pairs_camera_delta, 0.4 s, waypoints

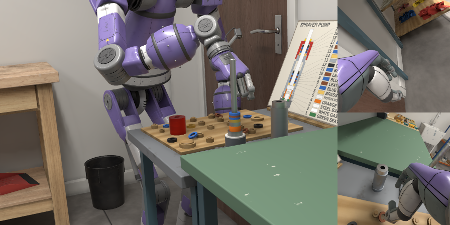R 206 -33 1170, 32 91 26, 21 20 -96, 22, tips 17 21 106, 17 73 108, 6 43 74, -10 40 66. L 318 271 1807, 7 97 22, -61 -13 78, 34, tips 15 -22 124, 21 -72 125, 4 -71 126, -12 -72 122. Base. Camera 1121, -7 -97 -22

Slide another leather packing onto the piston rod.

R: position x=+0 y=+58 z=+39 rotation rx=+0.4 ry=+2.8 rz=-0.3 grip=+1 thumb thumb_x=+0 thumb_y=+0 thumb_z=+1 index index_x=+0 index_y=-1 index_z=+0 middle middle_x=+0 middle_y=+0 middle_z=+0 ring ring_x=+0 ring_y=+0 ring_z=+0 | L: position x=+0 y=+0 z=+0 rotation rx=+0.0 ry=-0.4 rz=+0.0 grip=-1 thumb thumb_x=+0 thumb_y=+0 thumb_z=+0 index index_x=+0 index_y=+0 index_z=+0 middle middle_x=+0 middle_y=-1 middle_z=+0 ring ring_x=+0 ring_y=+0 ring_z=+0 | base forward=+0 left=+0 turn_left=+0.0
